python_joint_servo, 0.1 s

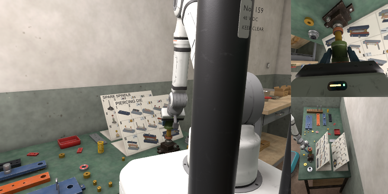R joints 16 40 131 -1 -35 0, 576 -150 157, 67 -19 -72, 28 96 0, 52. Torso joints 602. Base. Camera -225 290 462, 92 -35 -18, -35 -94 0
arm.servo_j([0.284, 0.691, 2.289, -0.009, -0.613, 0.007])
arm.gripper.move(0.052)
torso.move(0.602)
base.move(0.000, 0.000, 0.000)

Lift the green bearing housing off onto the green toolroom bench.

arm.servo_j([0.284, 0.566, 2.309, -0.010, -0.515, 0.008])
arm.gripper.move(0.042)
